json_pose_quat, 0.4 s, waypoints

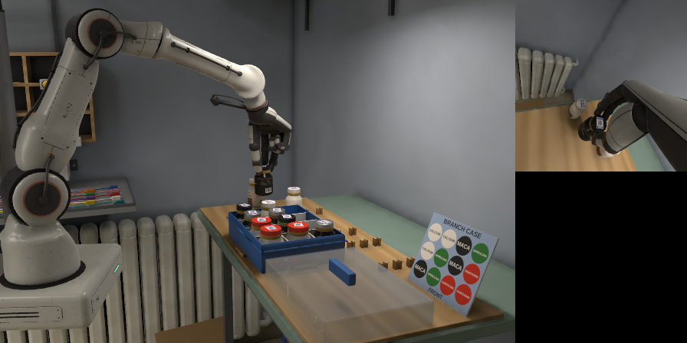R 557 441 153, 0 0 -100, 48 88 0, 34, tips 21 37 177, 34 93 178, 9 93 178, -14 58 84, -30 58 76. Base. Camera 492 -1003 446, 3 98 -21, 100 -3 -1
{"arm": {"position": [0.557, 0.441, 0.153], "rotation": [0.001, -0.247, -0.969, -0.001], "gripper": 0.034, "thumb": [0.021, 0.037, 0.177], "index": [0.034, 0.093, 0.178], "middle": [0.009, 0.093, 0.178], "ring": [-0.014, 0.058, 0.084], "little": [-0.030, 0.058, 0.076]}, "base": [0.000, 0.000, 0.000]}

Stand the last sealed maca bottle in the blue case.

{"arm": {"position": [0.577, 0.375, 0.198], "rotation": [0.001, -0.243, -0.970, 0.000], "gripper": 0.019, "thumb": [0.023, 0.056, 0.172], "index": [0.032, 0.082, 0.175], "middle": [0.009, 0.085, 0.175], "ring": [-0.014, 0.060, 0.080], "little": [-0.030, 0.059, 0.072]}}
